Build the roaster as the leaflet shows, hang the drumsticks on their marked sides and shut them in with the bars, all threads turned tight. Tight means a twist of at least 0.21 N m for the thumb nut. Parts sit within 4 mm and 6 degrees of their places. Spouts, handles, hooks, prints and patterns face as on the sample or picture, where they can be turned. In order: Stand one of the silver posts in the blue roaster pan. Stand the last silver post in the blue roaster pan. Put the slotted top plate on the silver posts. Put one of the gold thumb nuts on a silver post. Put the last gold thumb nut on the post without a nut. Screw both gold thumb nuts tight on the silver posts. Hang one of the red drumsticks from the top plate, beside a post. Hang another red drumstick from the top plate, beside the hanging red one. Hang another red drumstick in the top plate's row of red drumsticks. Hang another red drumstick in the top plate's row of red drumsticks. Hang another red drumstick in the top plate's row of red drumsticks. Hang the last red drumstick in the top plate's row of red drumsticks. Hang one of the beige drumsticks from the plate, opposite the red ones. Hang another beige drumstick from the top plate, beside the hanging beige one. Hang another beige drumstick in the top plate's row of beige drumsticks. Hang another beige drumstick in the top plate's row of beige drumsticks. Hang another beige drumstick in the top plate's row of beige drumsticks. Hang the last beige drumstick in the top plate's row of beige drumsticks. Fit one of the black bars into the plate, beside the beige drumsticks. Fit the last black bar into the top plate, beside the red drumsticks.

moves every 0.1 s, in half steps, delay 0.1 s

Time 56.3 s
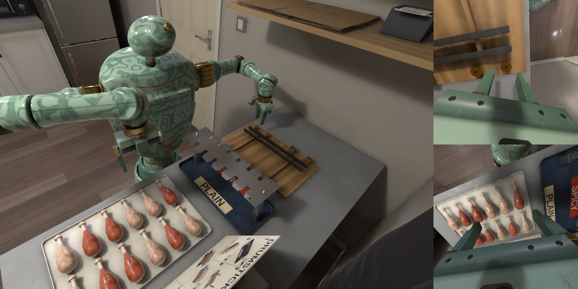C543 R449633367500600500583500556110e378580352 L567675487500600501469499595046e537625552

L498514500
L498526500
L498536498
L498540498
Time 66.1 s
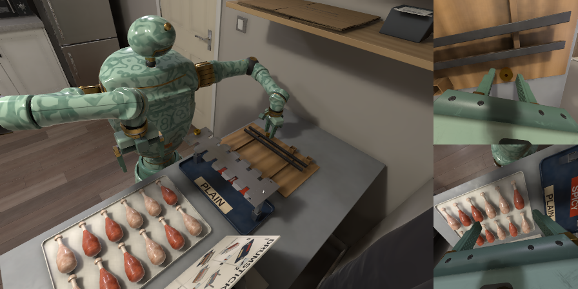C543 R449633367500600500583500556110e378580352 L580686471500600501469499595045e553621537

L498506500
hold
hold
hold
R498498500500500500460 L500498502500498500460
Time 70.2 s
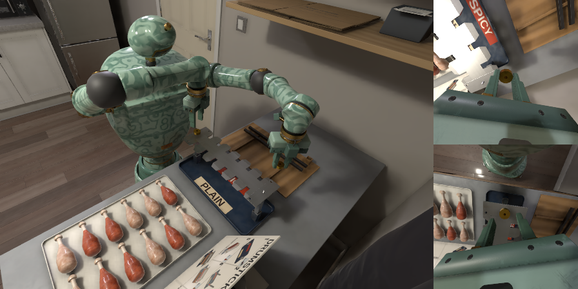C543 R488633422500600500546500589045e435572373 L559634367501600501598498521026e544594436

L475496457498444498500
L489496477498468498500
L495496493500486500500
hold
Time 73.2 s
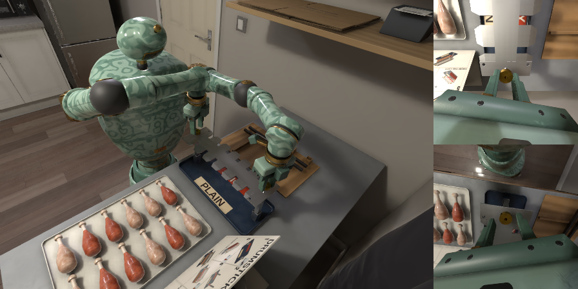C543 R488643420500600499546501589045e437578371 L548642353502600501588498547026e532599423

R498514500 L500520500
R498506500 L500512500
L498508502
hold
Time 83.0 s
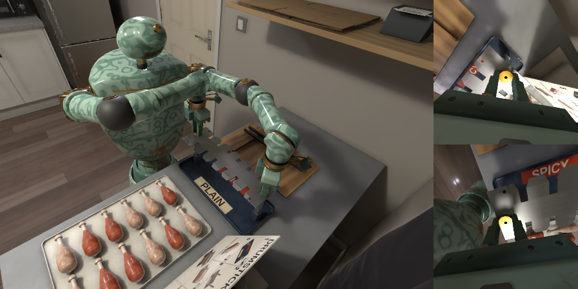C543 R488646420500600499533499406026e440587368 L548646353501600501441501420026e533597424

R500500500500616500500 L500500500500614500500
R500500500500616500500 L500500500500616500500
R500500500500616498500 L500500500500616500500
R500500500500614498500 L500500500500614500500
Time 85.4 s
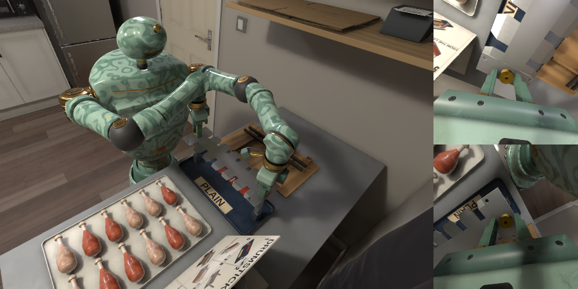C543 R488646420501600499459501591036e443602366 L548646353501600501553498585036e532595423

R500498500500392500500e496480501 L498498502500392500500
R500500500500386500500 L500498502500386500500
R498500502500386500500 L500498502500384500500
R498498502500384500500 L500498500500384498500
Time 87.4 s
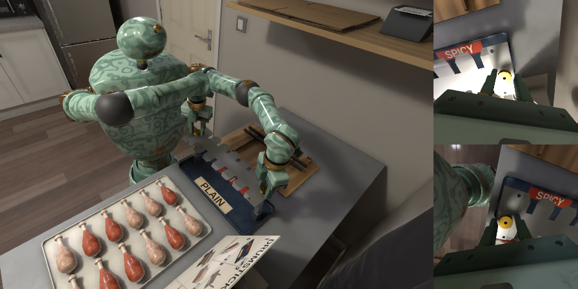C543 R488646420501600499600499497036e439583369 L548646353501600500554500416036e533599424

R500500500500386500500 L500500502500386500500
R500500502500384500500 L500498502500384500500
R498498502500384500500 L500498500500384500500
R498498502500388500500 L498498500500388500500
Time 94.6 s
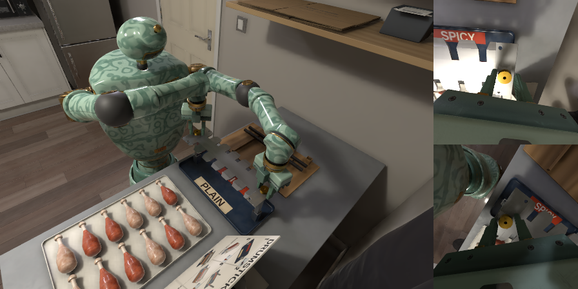C543 R488646420501600499596500528036e439583369 L548646353501600500576499435036e534599424

R498500500500384502500 L500498500500386500500
R498498500500384502500 L500498500500384500500
R500498500500388500500 L498498500500388500500
R500500502500424500500 L498498502500424500500
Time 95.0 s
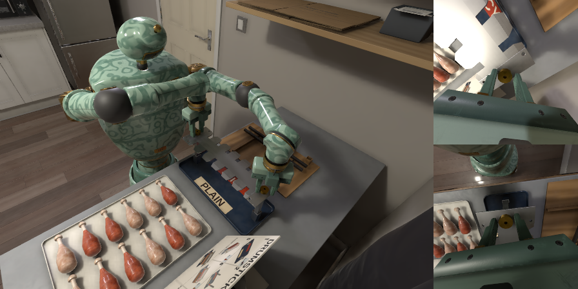C543 R488646420501600499546501589036e438581370 L548646353502600501599498510036e534600423

R498500502500466500500 L498500502500466500500
hold
hold
R500498500500502500464 L498498500500502500464
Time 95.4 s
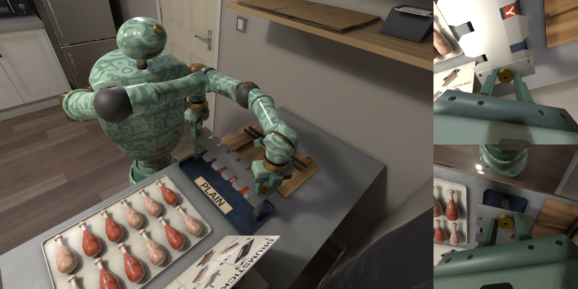C543 R488646421501600499539501592036e438581370 L548646353502600501598498518036e534600423

hold
hold
hold
R500500500500504500500 L500498502500504500500
R500500500500538500500e501508496 L500498502500538500500
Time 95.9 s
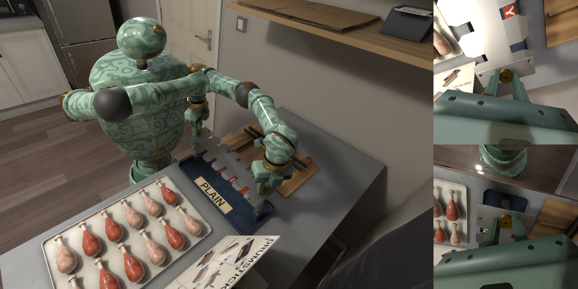C543 R488646420501600499540500592026e438581370 L548646353502600501599498517026e534600423

R498500500500582500500 L498498502500582500500e502502500
R498500500500608500500 L498498500500608500500
R498500500500614500500 L500500500500614500500
R500500502500616500500 L500500502500616500500
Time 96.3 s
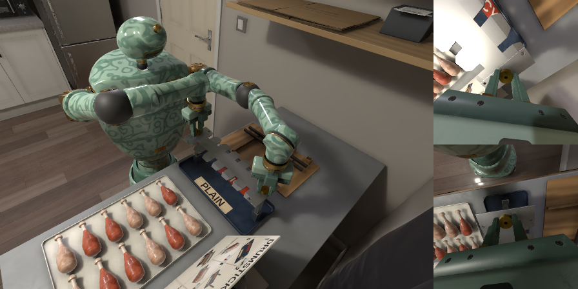C543 R488646420501600499590500544026e438583369 L548646353501600501586499449026e534600423

R500500502500616500500 L500500502500616500500
R500500502500616500500e503516493 L500500502500616500500
R498500500500614500500 L500500500500616500500
R498500500500614500500 L500500500502616500500
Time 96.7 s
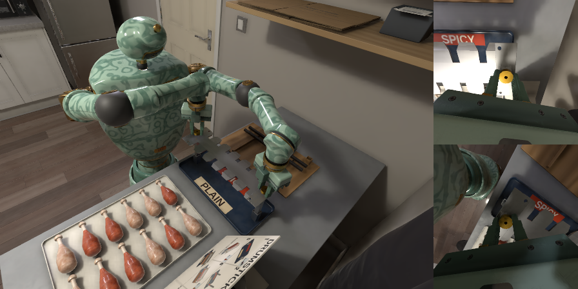C543 R488646420500600499592499462026e439585368 L548646353501600500518500402026e534599424

R500500500500616500500 L500500500500616498500
R500500500500616500500 L500500500500614498500
R500500502500616500500 L500500500500614498500
R498500500500616498500 L500500500500616498500
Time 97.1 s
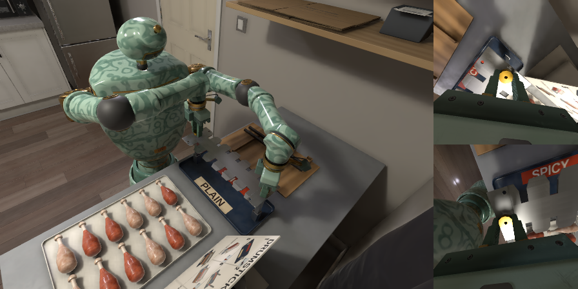C543 R488646420500600499542499409026e440587368 L548646353501600501447501415026e533598424

R498500500500616498500e503520495 L500500500500616500500
R500500500500616500500 L500500500500616500500
R500500500500614500500 L500500500500616498500
R500500502500614498500 L500500500500616498500
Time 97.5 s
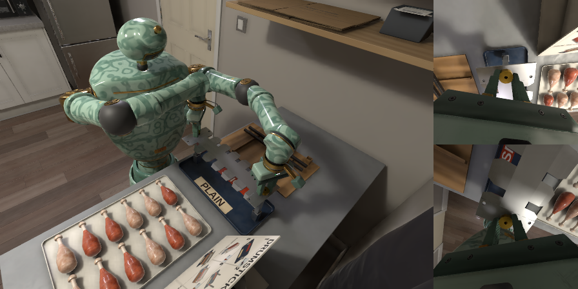C543 R488647420500600499451499413026e440590367 L548646353501600501400501494026e533597424

R500500502500614498500 L500500500500616500500
R500500500500616500500 L500500500500616500500
R500500500500616500500e505528495 L500500500500616500500
R500500500500616498500 L500500500500616500500
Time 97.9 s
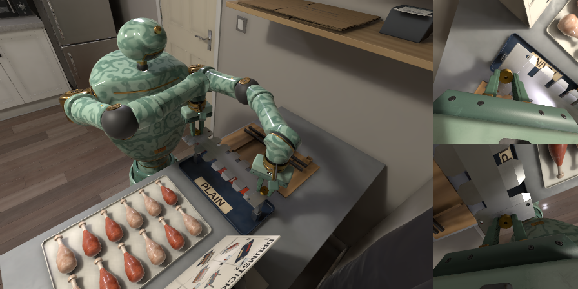C543 R488647420500600499402500479026e441594366 L548646353501600501430500571026e532596423

R500500502500614498500 L498500500500616500500
R500500502500616498500 L498500500498616498500
R500500500502616498500 L500500500498614500500
R500500500502614498500 L500500500500614500500
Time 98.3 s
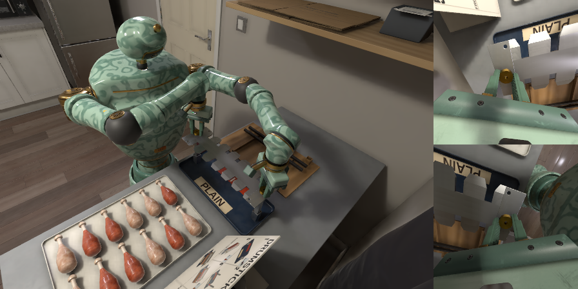C543 R488647420500600499420501559026e442599366 L548646354501600501506499600026e532595424

R500500500502612498500e506530499 L498500498500612500500
R500500500500578500500 L498500500500578500500
R500500500500532500500 L500500500500534500500
hold
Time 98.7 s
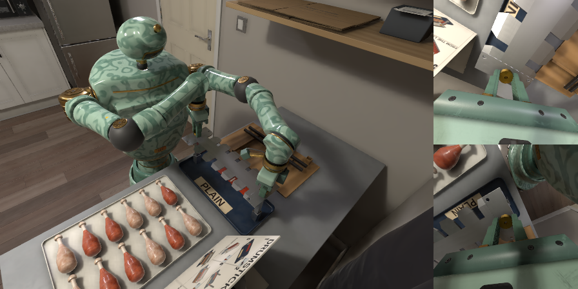C543 R488647420500600499463501593026e443603366 L548646353502600501558498581026e532595423

hold
R500500502500500500510 L498500500498498500510
hold
R500500500500496500500 L500500500500496500500
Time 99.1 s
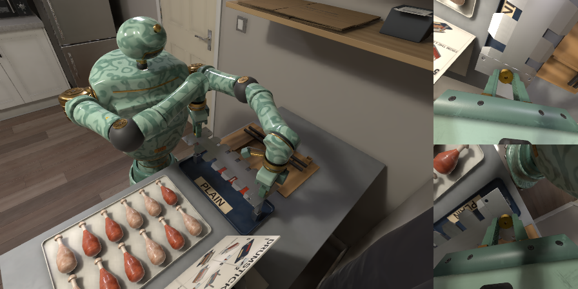C543 R488647420500600499463501593036e443603366 L548647353501600501558499581036e532595424

R498498500500462500500 L500498502500462500500
R498498500500416500500 L498498502500416500500
R498498502500390500500e496480501 L500498502500388500500
R498500502500384500500 L500498500500380500500
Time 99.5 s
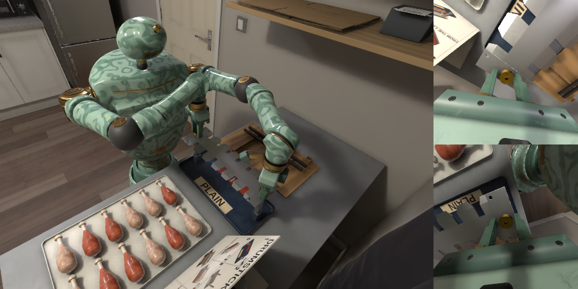C543 R488647420500600499430501571036e443600366 L548647353501600501522499598036e532595424

R498500500500384500500 L500498500500382500500
R500498500500384500500 L498498500500382500500
R500498502500384500500 L498498502500380500500
R500498502500384500500 L500500502500382500500
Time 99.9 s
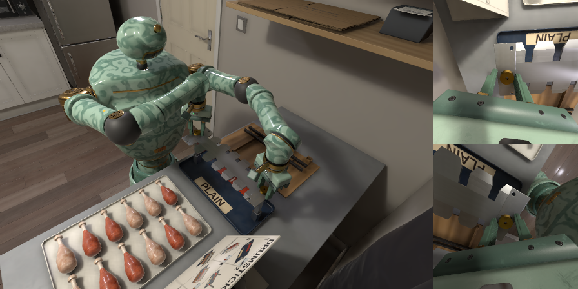C543 R488647420500600499400500494036e441595366 L548646353501600501439500579036e532595423

R498500500500384500500 L500500500500382498500
R500500500500382500500 L498498500500380500500
R500500500500384500500 L498498500500382500500e502508502
R498498502500384500500 L500498502500382500500
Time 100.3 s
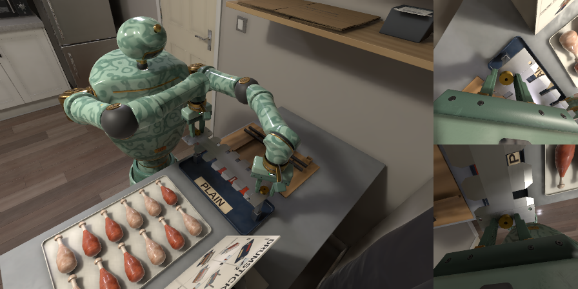C543 R488647420500600499448499415036e440590367 L548647353501600501400501494036e533596423

R498498502500382500500 L500500500500380500500
R500500500500382500500e498490502 L498498500500380500500
R500500500500384500500 L498498500500382498500
R500498502500384500500 L500500502500382498500
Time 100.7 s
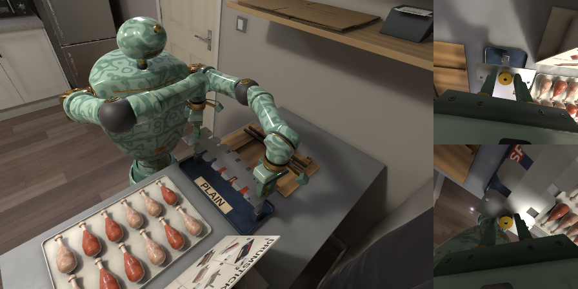C543 R488647420500600499521499402036e440587368 L548647353501600501433501426036e533597424

R498498502500384500500 L500498502500382500500
R498500500500384500500 L498498502500384500500
R498500500500384500500 L498498500500420500500
R500498500500382500500 L498500500500466500500
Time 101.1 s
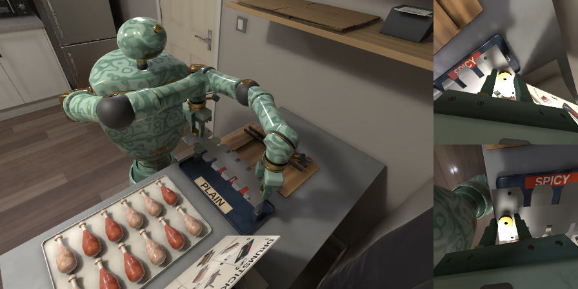C543 R488647420501600499592499461036e439584369 L548647353501600501513501401036e533598424

R500498502500384500500
R500498502500388500500
R498500500500422500500
hold
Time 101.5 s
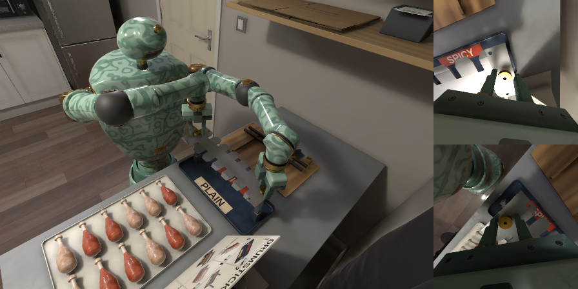C543 R488647420501600499595499531036e438583369 L548647353501600501516501401036e533598424

R498500500500494500500
R500498502
hold
R500498500500500500464 L500498500500500500464
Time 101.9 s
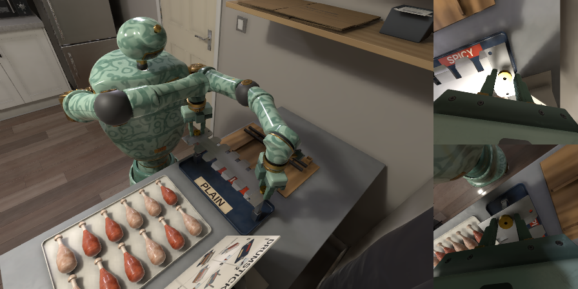C543 R488647420501600499593499537036e438583369 L548647353501600501516501401036e533598424

R498500500
hold
hold
R498500502498504500500 L498498502500502500500
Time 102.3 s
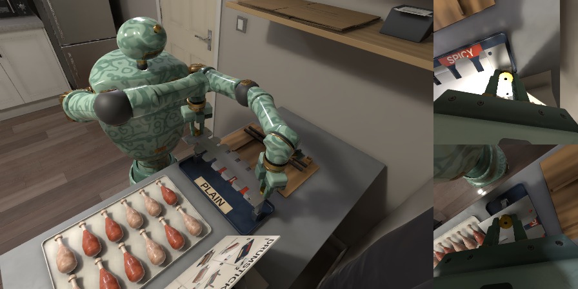C543 R488647420501600499593499537026e438583369 L548647353501600501516501401026e533598423

R498500502498540500500 L498500502500536500500
R500500500500586500500e506514497 L498500502500578500500
R500500500500614500500 L498500500500602500500
R500500500502620500500 L498500500500608500500
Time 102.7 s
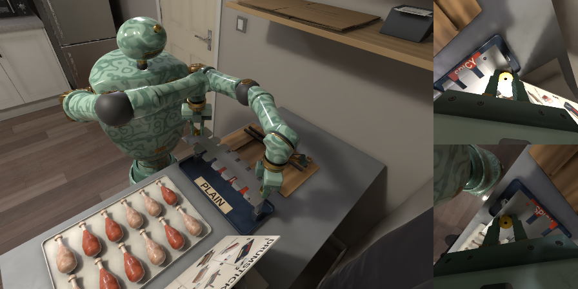C543 R488647420501600499599499486026e439584369 L548647353501600501470501405026e533598424

R498500500502620500500 L500500500500608500500
R498500502500620500500 L500500500500608500500
R500500502500620500500 L500500500500608500500
R500500502500620500500 L500500502500608500500
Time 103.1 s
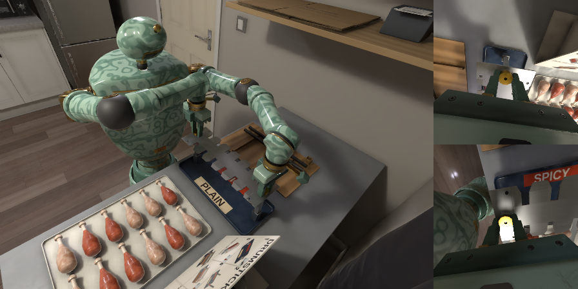C543 R488647420500600498552499414026e440586368 L548647353501600501411501455026e533597424

R500500500502620498500e503520491 L500500502500608500500e500498498
R500500500502620498500 L500500500500608500500
R500500500500622498500 L500500500500610500500
R500500502500620500500 L500500500500608498500
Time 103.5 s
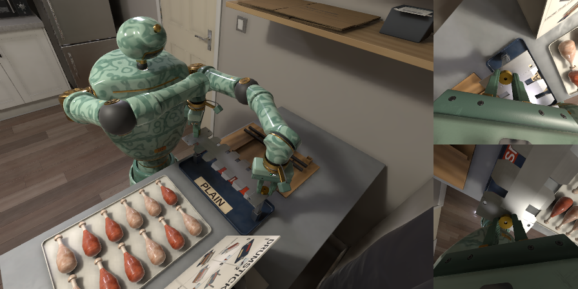C543 R488647420500600499466499406026e440590367 L548647353501600501406500533026e532596423

R500500502500620500500 L500500502500608498500
R500500500500620498500e505528493 L500500502500608500500
R500500500500620498500 L500500500500608500500
R500500500500620498500 L500502500500608500500
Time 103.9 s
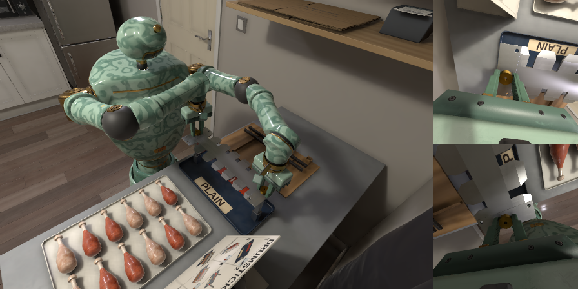C543 R488647420500600499406500466026e441594366 L548647353501600501457500590026e532595423

R500500500502622498500 L502502500500610500500
R500500500502620498500 L502502500500608500500
R500500500500584500500 L500502500500576500500
R500500502500538500500 L498500500500534500500
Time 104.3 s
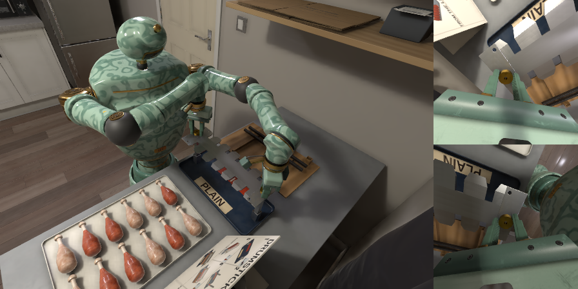C543 R488647420500600499409501541029e442598366 L548647353501600501524499597029e532595424

hold
R500500500 L500500500
R500500500500500500510 L500500500500500500510
R500500500500500500508 L500500500500500500508
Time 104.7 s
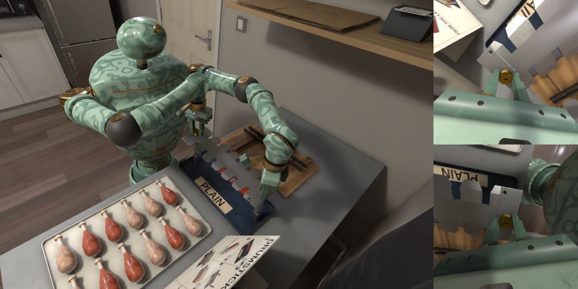C543 R488647420501600499410501544037e442598366 L548647353501600501528499596038e532595424

hold
hold
hold
R498490502 L498488500
R498478500 L498476502500498500500
